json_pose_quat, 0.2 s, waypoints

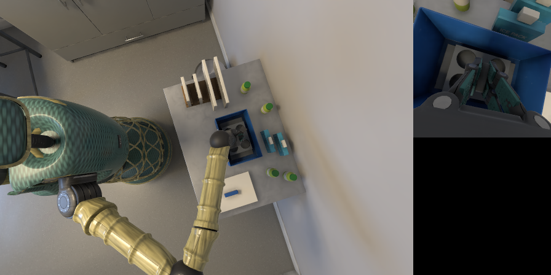R 757 -41 89, 45 9 -89, 18 -98 0, 13. Base. Camera 599 -111 1154, 0 8 -100, 99 -12 -1
{"arm": {"position": [0.757, -0.041, 0.089], "rotation": [0.022, -0.968, -0.090, -0.234], "gripper": 0.013}, "base": [0.000, 0.000, 0.000]}

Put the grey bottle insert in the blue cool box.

{"arm": {"position": [0.757, -0.041, 0.087], "rotation": [0.018, -0.968, -0.091, -0.233], "gripper": 0.023}}
